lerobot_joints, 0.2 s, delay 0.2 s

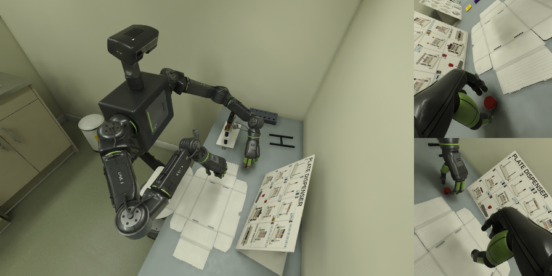R joints 77 48 -79 132 51 -80 64, 414 -105 172, 0 0 -100, 94 33 0, 28, tips 15 17 124, 15 76 125, 6 43 74, -10 40 66, -21 39 59. L joints 60 33 -66 76 92 -63 -51, 530 107 43, 1 0 -100, -15 99 0, 40, tips 15 -19 124, 23 -74 125, 6 -74 125, -10 -40 66, -21 -39 59. Torso joints 425. Base. Camera 524 -580 897, -22 66 -72, 95 32 1
{"right_j1.pos": 76.8, "right_j2.pos": 47.7, "right_j3.pos": -78.8, "right_j4.pos": 131.9, "right_j5.pos": 51.1, "right_j6.pos": -80.1, "right_j7.pos": 64.3, "right_grip.pos": 29, "right_thumb_x.pos": 15.2, "right_thumb_y.pos": 17.1, "right_thumb_z.pos": 124.4, "right_index_x.pos": 14.8, "right_index_y.pos": 76.2, "right_index_z.pos": 125.3, "right_middle_x.pos": 6.2, "right_middle_y.pos": 43.3, "right_middle_z.pos": 73.9, "right_ring_x.pos": -9.7, "right_ring_y.pos": 39.9, "right_ring_z.pos": 65.8, "right_little_x.pos": -21.2, "right_little_y.pos": 38.6, "right_little_z.pos": 59.4, "left_j1.pos": 59.8, "left_j2.pos": 33.0, "left_j3.pos": -66.3, "left_j4.pos": 75.6, "left_j5.pos": 91.8, "left_j6.pos": -63.4, "left_j7.pos": -50.8, "left_grip.pos": 42, "left_thumb_x.pos": 14.6, "left_thumb_y.pos": -19.2, "left_thumb_z.pos": 123.9, "left_index_x.pos": 23.4, "left_index_y.pos": -74.4, "left_index_z.pos": 125.5, "left_middle_x.pos": 6.1, "left_middle_y.pos": -74.3, "left_middle_z.pos": 125.3, "left_ring_x.pos": -9.8, "left_ring_y.pos": -39.9, "left_ring_z.pos": 65.9, "left_little_x.pos": -21.1, "left_little_y.pos": -39.2, "left_little_z.pos": 59.4, "t1.pos": 425.1, "forward.pos": 0.0, "left.pos": 0.0, "turn_left.pos": 0.0}

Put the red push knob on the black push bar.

{"right_j1.pos": 76.8, "right_j2.pos": 47.7, "right_j3.pos": -78.8, "right_j4.pos": 131.9, "right_j5.pos": 51.2, "right_j6.pos": -80.1, "right_j7.pos": 64.3, "right_grip.pos": 29, "right_thumb_x.pos": 15.0, "right_thumb_y.pos": 16.3, "right_thumb_z.pos": 124.4, "right_index_x.pos": 14.5, "right_index_y.pos": 76.7, "right_index_z.pos": 125.3, "right_middle_x.pos": 6.2, "right_middle_y.pos": 43.3, "right_middle_z.pos": 74.1, "right_ring_x.pos": -9.7, "right_ring_y.pos": 39.8, "right_ring_z.pos": 65.8, "right_little_x.pos": -20.8, "right_little_y.pos": 38.7, "right_little_z.pos": 58.8, "left_j1.pos": 58.8, "left_j2.pos": 32.4, "left_j3.pos": -67.8, "left_j4.pos": 73.8, "left_j5.pos": 92.3, "left_j6.pos": -61.3, "left_j7.pos": -52.7, "left_grip.pos": 31, "left_thumb_x.pos": 14.6, "left_thumb_y.pos": -23.2, "left_thumb_z.pos": 123.9, "left_index_x.pos": 23.4, "left_index_y.pos": -67.3, "left_index_z.pos": 125.5, "left_middle_x.pos": 6.1, "left_middle_y.pos": -67.2, "left_middle_z.pos": 125.3, "left_ring_x.pos": -9.9, "left_ring_y.pos": -39.8, "left_ring_z.pos": 65.9, "left_little_x.pos": -21.6, "left_little_y.pos": -39.5, "left_little_z.pos": 59.3, "t1.pos": 425.1, "forward.pos": 0.0, "left.pos": -0.1, "turn_left.pos": 0.0}
